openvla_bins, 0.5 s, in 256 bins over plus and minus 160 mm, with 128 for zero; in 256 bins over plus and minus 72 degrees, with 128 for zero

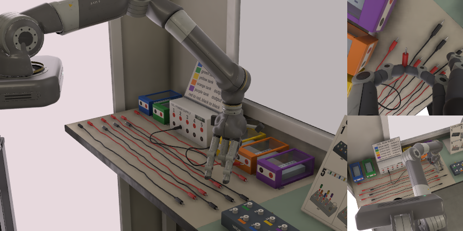R 175 152 1646, -1 94 35, -45 31 -84, 0, tips 0 -13 158, 30 102 173, 0 8 160, -30 97 175. Base. Camera 1590, -1 -93 -36

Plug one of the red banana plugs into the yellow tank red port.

93 69 165 134 82 115 0 128 128 128 128 124 130 128 128 128 128 126 129 128 128 128
